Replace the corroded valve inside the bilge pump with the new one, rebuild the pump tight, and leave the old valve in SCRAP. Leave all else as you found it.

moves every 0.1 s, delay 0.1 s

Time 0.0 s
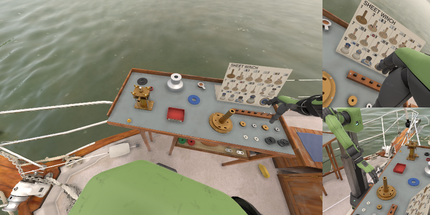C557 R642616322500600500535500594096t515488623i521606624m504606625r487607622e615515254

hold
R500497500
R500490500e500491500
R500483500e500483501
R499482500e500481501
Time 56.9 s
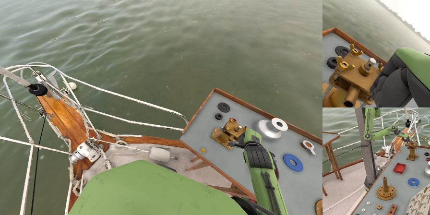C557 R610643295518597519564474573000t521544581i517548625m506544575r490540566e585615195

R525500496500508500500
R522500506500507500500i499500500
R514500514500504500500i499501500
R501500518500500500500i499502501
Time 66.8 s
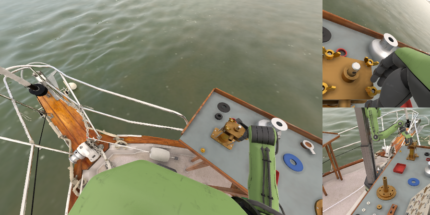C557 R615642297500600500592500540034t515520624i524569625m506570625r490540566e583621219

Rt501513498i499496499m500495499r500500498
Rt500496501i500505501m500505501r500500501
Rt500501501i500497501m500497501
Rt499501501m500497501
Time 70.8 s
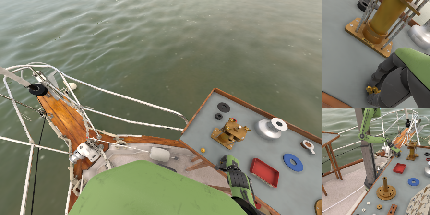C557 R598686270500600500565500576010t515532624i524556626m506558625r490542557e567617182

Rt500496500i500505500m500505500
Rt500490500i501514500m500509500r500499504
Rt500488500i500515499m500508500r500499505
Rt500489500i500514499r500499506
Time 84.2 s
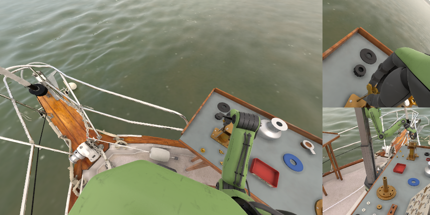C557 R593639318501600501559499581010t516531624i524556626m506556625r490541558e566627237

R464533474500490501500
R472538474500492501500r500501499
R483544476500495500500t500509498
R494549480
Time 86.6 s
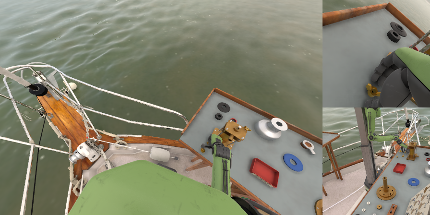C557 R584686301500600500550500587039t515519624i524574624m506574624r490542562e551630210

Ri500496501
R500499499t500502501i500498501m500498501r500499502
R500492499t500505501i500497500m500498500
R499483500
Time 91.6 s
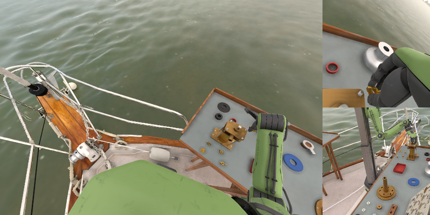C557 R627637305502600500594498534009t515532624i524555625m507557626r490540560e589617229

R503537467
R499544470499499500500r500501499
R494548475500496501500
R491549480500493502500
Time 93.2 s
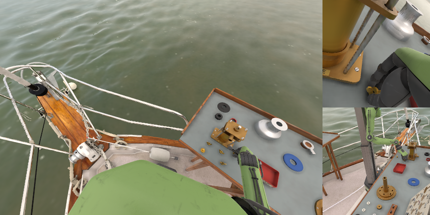C557 R623686283500600500586500552008t515532624i524554625m506556625r490543556e578621202

Rt500501500i500501500m500500501
Rt500499500i500502500m500502500
Rt500497500i500503500m500503500
Rt500496500i500504500m500505500
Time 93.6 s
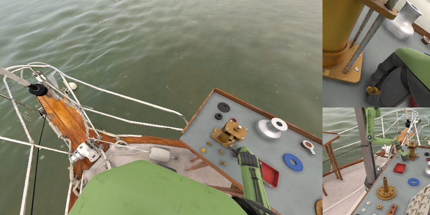C557 R623686283500600500586500552011t514530624i524556625m506557625r490543556e578621202

Rt500492500i500513500m500511500r500499502
Rt501482500i501521500m500519500r500499505
Rt501478499i501525499m500523499r500499505
Rt501484500i499523498m500515500r500499505
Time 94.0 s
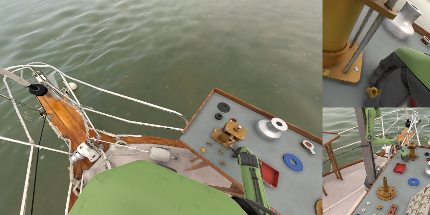C557 R623686283500600500586500552038t515519624i525571625m506572625r490542559e578621202

Rt500497500i498508499m500508499r500499505
Rt500505501i499498501m500499501r500499505
Rt500507500i500493501m500497500
Rt500504500i500495501
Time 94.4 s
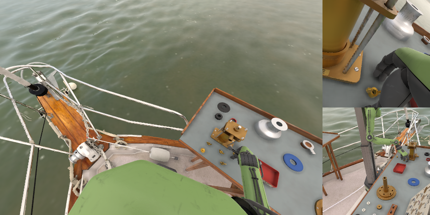C557 R623686283500600500586500552056t515511624i524583625m506582625r490540565e578621202

Rt500504500m500499500
Rt500508499i500497500m500497499r500500498
Rt500511499i500495500m500496500r500500497
Rm500495500
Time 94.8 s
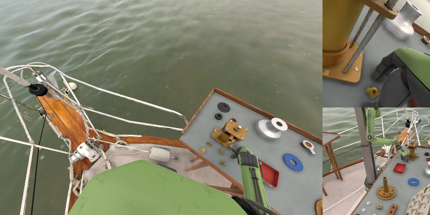C557 R623686283500600500586500552045t515518624i524579625m506579625r490540565e578621202

Rt500494501i500501500m500501501r500500502
R500496500500501500500i500503500
R500488500500503500500i500504500
R499478501500504500500t500497500
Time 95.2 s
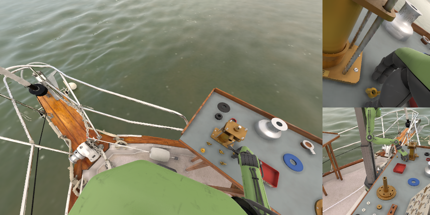C557 R623684283500600500586500551047t515516625i524578625m506578625r490540566e578621202

R499469502499504499500
R498461503498503497500i500499500
R496454505498502497500i500499500
R495449507498502496500
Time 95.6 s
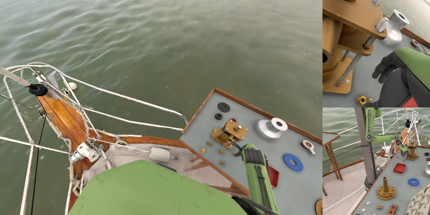C557 R623673284502600499588499547049t515515624i524579625m506579625r490541566e581619201

R495447509498501496500
R494449511498500496500
R492453515499499497500
R490459521500498499500
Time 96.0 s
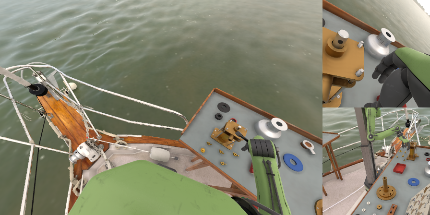C557 R620648288508600496589494545049t515515624i524579625m506579625r490541566e586617205

R488467529502497502500
R486476535503495504500
R486485538503494505500
R488494533502494505500
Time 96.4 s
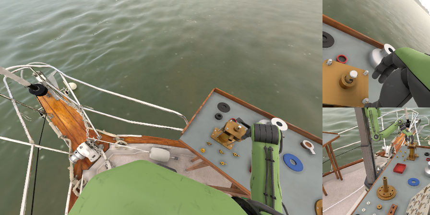C557 R616636299506600499587495549049t515515624i524579625m506579625r490541566e585620220

R491502525500495504500
R494510515500496503500
R497517507500497502500
R499520502500497501500
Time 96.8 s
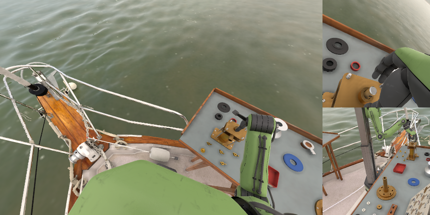C557 R612637310500600500583500556049t515515624i524579625m506579625r490541566e580622231

R500518500500498500500
R499512499
R499505500500499500500
hold
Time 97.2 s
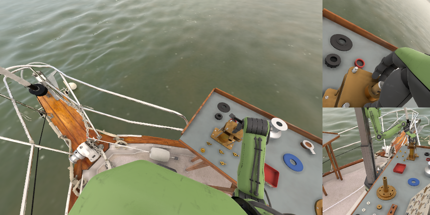C557 R611643311500600500582500558049t515515624i524579625m506579625r490541566e577623229

hold
R500500500t500504500i500496500m500496500
Rt500505500i500495500m500495500
Rt500505500m500495500
Rt500504500i500495500m500495500
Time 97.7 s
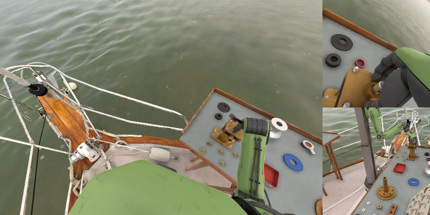C557 R611643311500600500581500558042t515518624i524575625m506575625r490541566e577623229

Rt500504500i500496500m500495500
Rt500504500i500496500m500495500
Rt500504500i500496500m500495500
Rt500504500i500496500m500495500
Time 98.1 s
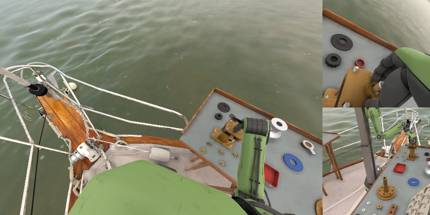C557 R611643311500600500581500558033t515522624i524571625m506570625r490541566e577623229

Rt500505500i500496500m500495500
Rt500505500i500496500m500495500
Rt500505500i500496500m500500499
Rt500500499i500498500
Rt501512497i499496499m500493498r500500499
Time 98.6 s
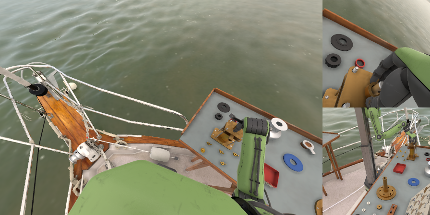C557 R611643311500600500581500558024t515526625i524566626m506566625r490541566e577623229

Rt502522493i498490497m500487496r500500497
R500499500t502523493
R500494500500501500500i499490497r500500497
R500487500500502500500r500500497
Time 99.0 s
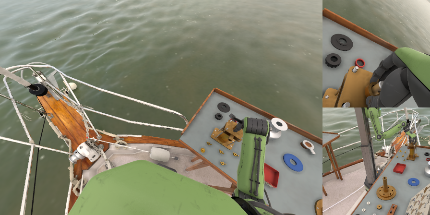C557 R611643310500600500581500558022t516528624i523565625m506564625r490541563e577623229

R500477501501503500500t502524492i499489496m499488495
R499470501501503500500t502527491i498487496m499486494r500500497
R499466500500503500500t503530489i498486495m499485493r500500497
R499468501t503530488m500484493
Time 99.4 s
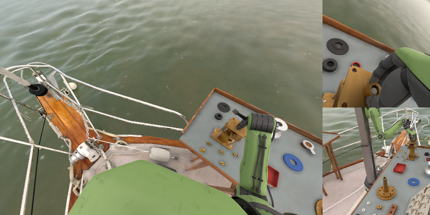C557 R611634311500600500584500555021t515528624i524564625m506564625r490541560e579622232

R499475505500499499500r500501497
R497484510500495499500i497486495
R494492519499491499500
R491498530500487500500r500501499
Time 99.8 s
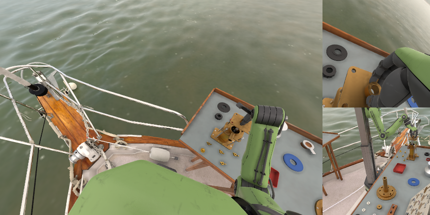C557 R611625314501600500582499558021t515528624i524564625m507564626r490542557e581620239

R488505540500485501500
R485511547500483501500
R483518548501483500500
R482524544501484500500
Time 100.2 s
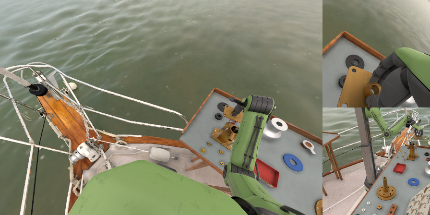C557 R607628328500600499569501573021t516529624i524565625m507564626r490542556e575619251

R482531534501486500500
R482537524501489500500
R481544514501491500500
R481549507501492500500
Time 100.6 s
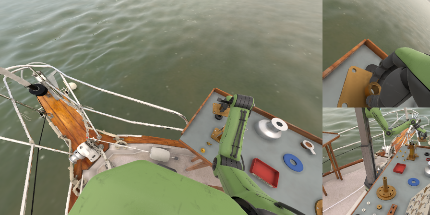C557 R599643345500600500551500586021t516529624i524565625m507564626r490542556e566620258

R481552503500493500500
R481551502500494501500
R483550500501495500500
R485547500501496500500
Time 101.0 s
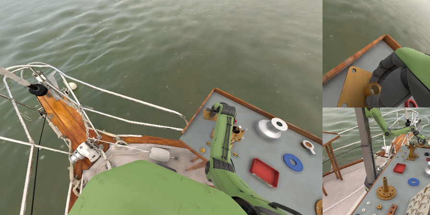C557 R591666347500600499542501591021t516529624i524565625m507564626r490542556e559623255

R491539499500497500500
R495529500
R498519500501499500500
R499512500
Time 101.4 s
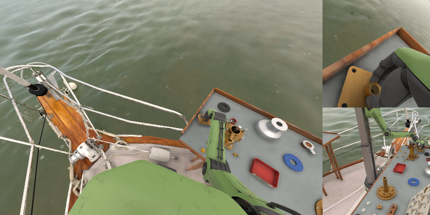C557 R587682346500600500538501592021t516529624i524565625m507564626r490542556e556624255

R500505499
R500500499500500500500
hold
hold
R500500500t503523493i498489497m499487495r500501500
